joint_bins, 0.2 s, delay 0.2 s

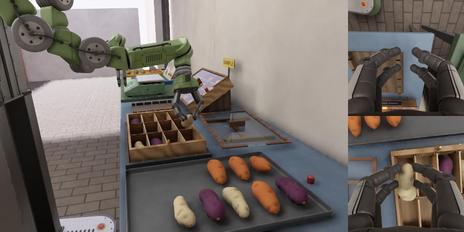R joints -19 21 36 38 111 124 -32, 596 -137 130, 5 -43 -90, -100 -6 -3, 16, tips 19 -14 145, 18 18 146, -18 21 146, -18 -22 147. L joints 60 -9 44 79 116 153 -28, 276 540 142, 0 0 -100, -12 99 0, 19, tips 19 17 146, 18 -17 146, -18 -17 146, -18 16 147. Torso joints 793. Base. Camera 489 -951 398, 6 95 -31, 100 -8 -4

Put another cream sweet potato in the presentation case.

128 134 114 126 136 115 140 3 128 128 128 128 128 128 128 128 128 128 128 128 128 128 128 128 128 128 128 38 128 128 128 128 128 128 128 128 128 128 128 128 128 128 128 128
